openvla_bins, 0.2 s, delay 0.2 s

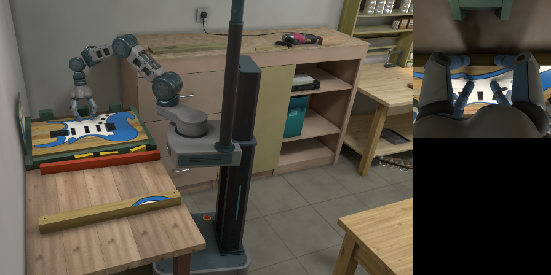R -612 -104 1919, 6 97 24, 92 4 -39, 67, tips 0 -46 157, 47 0 157, 0 40 156, -40 0 156. Base. Camera 1770, 6 -87 -49

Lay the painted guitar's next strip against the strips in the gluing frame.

126 116 127 142 125 134 121 128 124 128 134 128 128 128 133 129 123 128 129 128 128 128
